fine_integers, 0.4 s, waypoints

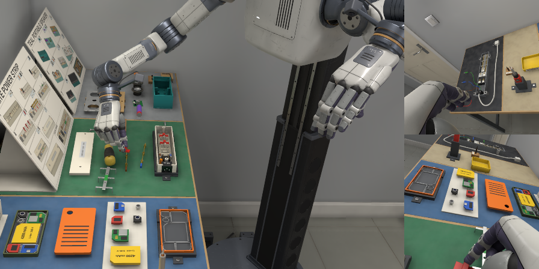R 484 -186 82, -24 28 -93, 74 67 1, 2, tips 15 34 125, 16 56 126, 7 45 64, -10 41 57, -22 41 52. L 428 455 466, 0 0 -100, -100 0 0, 96, tips 15 12 123, 21 -106 124, 4 -106 125, -13 -107 122, -28 -104 102. Base. Camera 1131 881 846, -58 -65 -49, -78 62 10
48351,-18625,8243,-11323,-25504,-2319,179,1526,3380,12461,1596,5633,12563,679,4486,6425,-957,4131,5750,-2171,4142,5204,42833,45483,46608,22199,-22223,16,9600,1500,1196,12309,2111,-10565,12424,399,-10618,12530,-1257,-10691,12154,-2816,-10436,10223,0,0,0

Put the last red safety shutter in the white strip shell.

37892,-18658,8174,-9153,-26232,-2034,9,1610,4181,12255,1714,4863,12371,676,4489,6419,-967,4073,5783,-2131,4105,5246,42839,45495,46607,22206,-22228,5,9600,1499,1195,12310,2112,-10563,12425,399,-10616,12531,-1257,-10692,12153,-2817,-10435,10224,2,14,0
